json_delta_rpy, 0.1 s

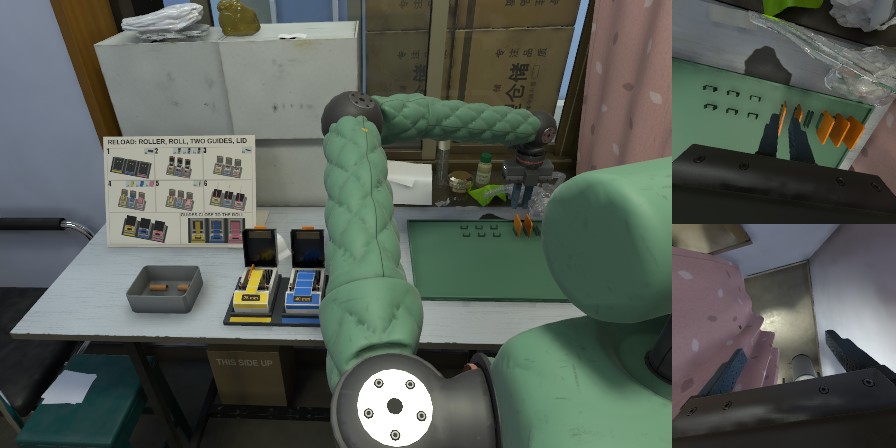R 755 -520 277, 0 0 -100, 0 -100 0, 110. L 832 -130 89, 1 0 -100, 0 -100 0, 15. Base. Camera -219 263 726, 83 8 -56, 6 -100 -4

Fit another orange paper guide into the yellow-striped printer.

{"left": {"position": {"x": 0.9, "y": -0.2, "z": -3.3}, "rotation": {"roll": 0.2, "pitch": 0.2, "yaw": -0.3}}}
